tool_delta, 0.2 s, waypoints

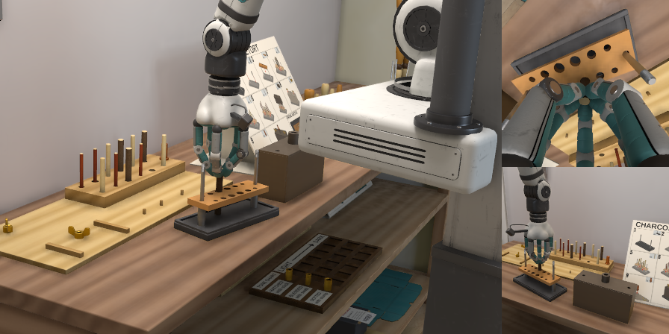R -33 472 1537, -1 100 0, -88 -1 47, 7, tips 0 -12 146, 11 -4 146, 7 9 146, -7 9 146, -12 -4 146. Base. Camera 580, 2 29 96, 100 -6 0

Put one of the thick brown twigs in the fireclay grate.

R499500501500500500493t500510494i486505491m490489491r508488492l514505491 B500500500
